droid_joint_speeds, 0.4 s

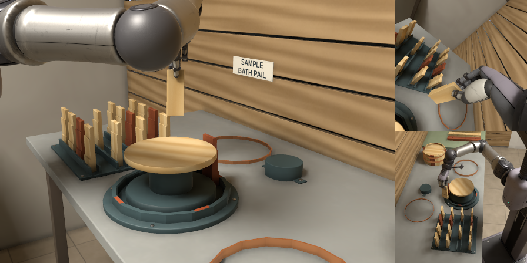R joints 110 96 83 120 -76 -62 -13, 421 -269 235, 5 5 -100, 80 60 7, 4, tips 12 30 104, 20 46 106, 5 46 105, -8 36 47. Torso joints 780. Base. Camera -395 -772 380, 84 46 -29, 48 -88 0

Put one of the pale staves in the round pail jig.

[-0.22, 0.32, 0.14, 0.04, -0.41, 0.09, 0.47, 1.00, 0.000, 0.000, 0.000, 0.000, 0.000, 0.000, 0.000, 0.000, 0.000, 0.000, 0.000, 0.000, -0.001, 0.000, 0.000, 0.000]
